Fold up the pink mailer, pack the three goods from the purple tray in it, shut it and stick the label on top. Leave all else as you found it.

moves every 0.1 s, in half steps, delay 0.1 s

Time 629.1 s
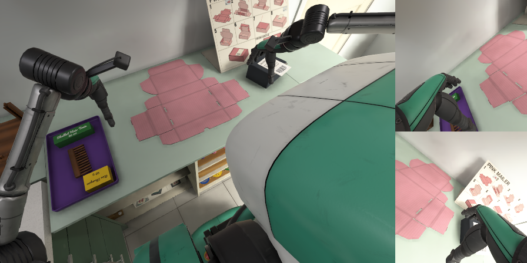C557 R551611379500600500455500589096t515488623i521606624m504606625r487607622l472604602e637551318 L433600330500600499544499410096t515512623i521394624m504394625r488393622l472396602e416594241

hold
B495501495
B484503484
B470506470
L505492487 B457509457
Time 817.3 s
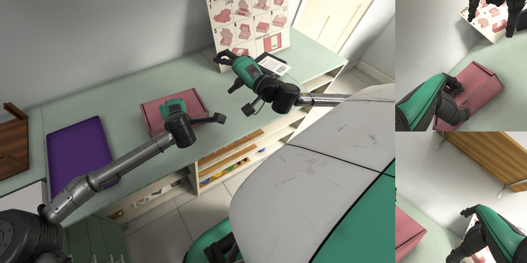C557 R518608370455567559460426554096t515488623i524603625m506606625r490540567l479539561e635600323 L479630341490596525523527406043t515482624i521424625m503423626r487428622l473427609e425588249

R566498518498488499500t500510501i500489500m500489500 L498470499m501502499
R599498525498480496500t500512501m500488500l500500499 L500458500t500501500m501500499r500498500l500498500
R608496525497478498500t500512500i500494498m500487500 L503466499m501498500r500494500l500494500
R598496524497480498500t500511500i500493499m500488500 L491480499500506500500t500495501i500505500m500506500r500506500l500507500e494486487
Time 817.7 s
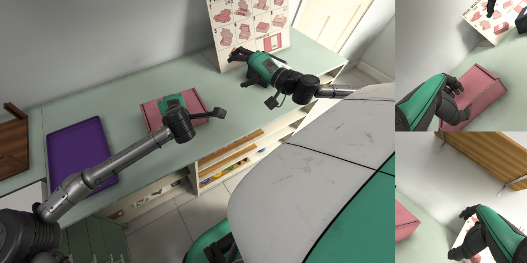C557 R535608375450568553453427550075t515501625i524592625m506592625r490540566l479539560e649580306 L479624341490596525523527406043t515482624i521424625m504424625r487425622l473424609e425585249

R581500520497484498500t500512500i500488500m500488500 L475488499500518500500t500489501i500511500m500511500r500512500l500513500
R569500518497488498500t500512500i500487500m500488500 L462492498498526499500t500489500i500512500m500512500r500513500
R564500517497488498500t500511500i500487500m500488500 L461492495498528499500t500488500i500512500m500511500r500506500l500505500
R562502516498488499500t500510500i500488500m500489500 L465490496500528500500t500495499i500502500m500501500r500503500
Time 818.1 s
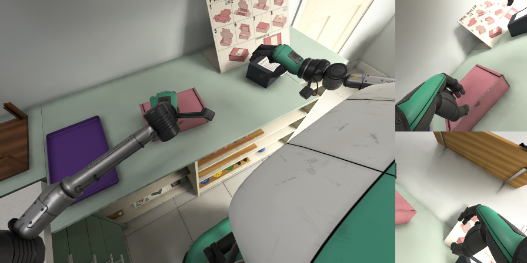C557 R553608380446571545446429545042t515518625i524574625m506574625r490540566l478539560e654577294 L472621340496597525504526403015t515468624i521439626m504439625r487438622l473437609e421584240

R559502514498490499500t500509500i500495500m500495500 L469490498501526498500t500502500i500501500m500501500
R555502514498490499500t500503500i500496500m500496500e506536478 L469490498499524497500t499498500i500503500m500503500r500503500l500502500
R561502518498488496500t500503500e505522484 L462492498498528499500t500492498i499505499m500503499
R580500522498484496500t500504499i500497500m500497499r500501500 L449490495498538499500t500499500i500501500m500501500l500501500
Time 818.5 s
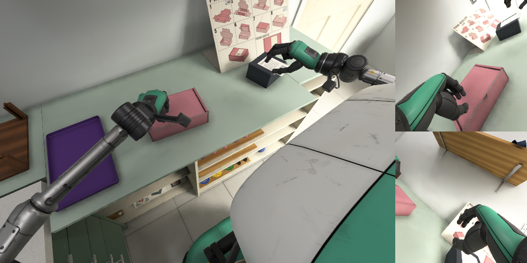C557 R564609383444572540441431542031t515523625i524569625m506569625r490540566l478539560e657587289 L466620340501597525487525404010t515466624i521441625m504440625r487441622l473438609e418584231

R599498525498480496500t500501500i500499500m500499500 L440484495498544499500t500500501i500501500l500501500
R606502526498478496500t500501500 L438486495498546499500t501490497i500506498m500503499
R605500528498480496500t500499500i500501500 L438484498498548499500t500500501i500501500m500501500
R604500529498480496500m500501500e492502533 L438486498497550498500t500497499i500501500m500501500
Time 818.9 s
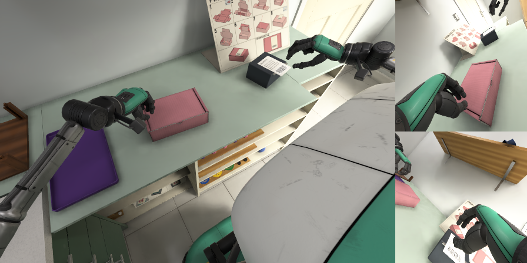C557 R586609389440574531434433534028t515525624i524568625m506568625r490540566l478539560e656589290 L453617338510597522456524413002t516460623i521445624m504442625r487441622l473439609e417585226

R586500524498482496500e490502536 L448486497498542499500t499505501i500497501
R546500513 L473492498500524500500t500502501
hold
hold
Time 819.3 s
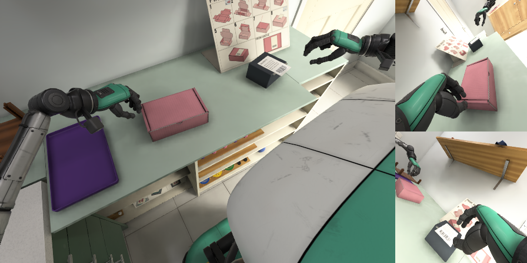C557 R598609393439575525431434529029t515525624i524569625m506569625r490540566l478539560e655590294 L446615338515597519440524424008t515465624i521442625m504442625r487441622l473439609e418587230

hold
hold
hold
R499500502
